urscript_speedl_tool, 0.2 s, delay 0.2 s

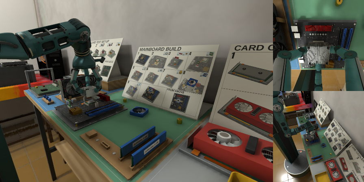R -220 169 607, 1 100 1, 27 1 -96, 56, tips 0 -40 152, 34 20 152, -26 15 150. Base. Camera 1060, -1 29 96, 100 2 0

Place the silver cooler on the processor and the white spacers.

speedl(in_tool([0.002, 0.003, 0.020, 0.00, 0.00, 0.00]), a=5)
rq_move(184)
set_thumb([0.000, 0.000, 0.000])
set_index([0.000, 0.000, 0.000])
set_middle([0.000, 0.000, 0.000])
set_base([0.000, 0.000, 0.00])
